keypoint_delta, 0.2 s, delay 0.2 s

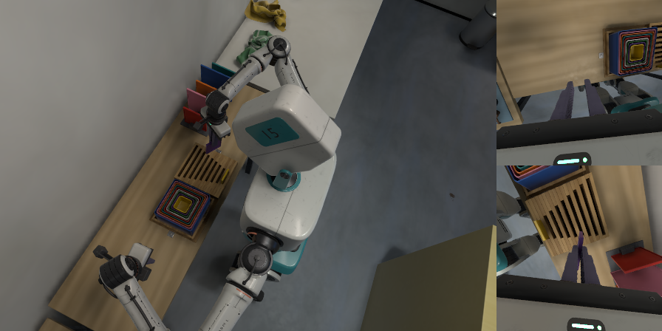R -23 1161 650, -4 100 -3, -59 0 80, 7. L -206 1084 155, 8 98 19, 38 -21 90, 24. Base. Camera 2172, 9 90 43, 99 -10 0

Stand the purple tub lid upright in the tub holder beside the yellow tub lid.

R520519450501500506501500487 L500500500
